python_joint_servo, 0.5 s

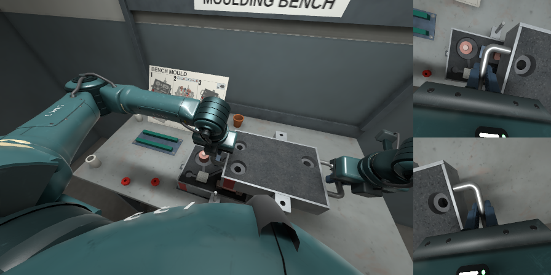R joints 72 68 -79 133 -116 83 64, 398 -251 197, 32 -1 -95, 1 -100 1, 14. L joints 79 35 -87 127 -119 94 91, 392 92 197, 33 2 -94, 1 -100 -1, 14. Torso joints 437. Base. Camera 107 25 583, 63 22 -74, 33 -95 0
right.servo_j([1.265, 1.192, -1.378, 2.316, -2.019, 1.441, 1.120])
right.gripper.move(0.014)
left.servo_j([1.377, 0.607, -1.516, 2.218, -2.071, 1.645, 1.592])
left.gripper.move(0.014)
torso.move(0.437)
base.move(0.000, 0.000, 0.000)

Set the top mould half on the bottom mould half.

right.servo_j([1.313, 0.776, -1.415, 2.263, -2.085, 1.625, 1.436])
right.gripper.move(0.000)
left.servo_j([1.367, 1.031, -1.469, 2.338, -2.037, 1.508, 1.310])
left.gripper.move(0.000)
